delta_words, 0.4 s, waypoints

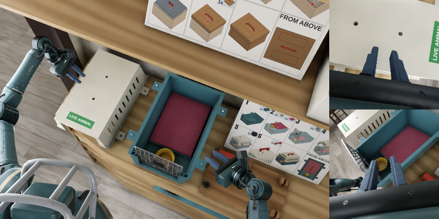R 163 1090 312, -56 53 64, 80 13 59, 24. L -359 1196 686, 51 83 -22, -42 1 -91, 24. Base. Camera 2248, 0 91 41, 100 0 0

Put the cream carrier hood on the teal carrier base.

R right 13 down 26 away 20 tipaway 2 cw 3 tipleft 12 L right 0 B500500500
